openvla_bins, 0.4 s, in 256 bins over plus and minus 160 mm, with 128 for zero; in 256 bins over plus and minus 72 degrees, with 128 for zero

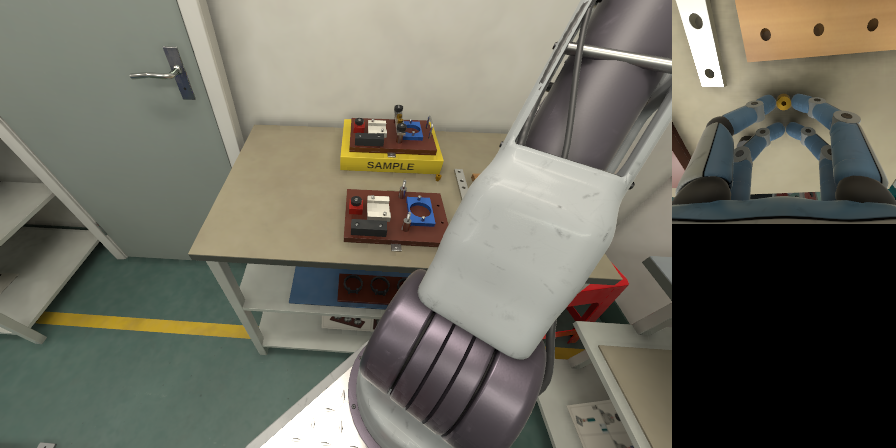R 428 -37 743, 2 64 77, 100 4 -6, 16, tips 18 -16 146, 18 16 146, -18 10 145, -18 -7 145. Base. Camera 543, 0 -67 -74

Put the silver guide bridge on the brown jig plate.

128 121 120 128 128 128 59 128 124 128 128 132 128 128 137 129 128 117 129 128 128 128
